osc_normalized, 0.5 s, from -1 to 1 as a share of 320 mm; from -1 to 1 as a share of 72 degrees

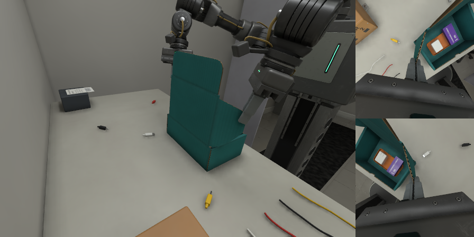R 627 -199 988, 22 26 -94, 79 -62 1, 2. L 611 119 990, 18 -17 -97, -70 -71 -1, 2. Base. Camera 929 330 1159, -47 -75 -47, -86 50 6

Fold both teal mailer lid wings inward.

[-0.087, 0.099, -0.011, 0.018, -0.037, -0.439, 1.00, -0.069, -0.103, -0.010, -0.008, -0.046, 0.435, 1.00, 0.000, 0.000, 0.000]
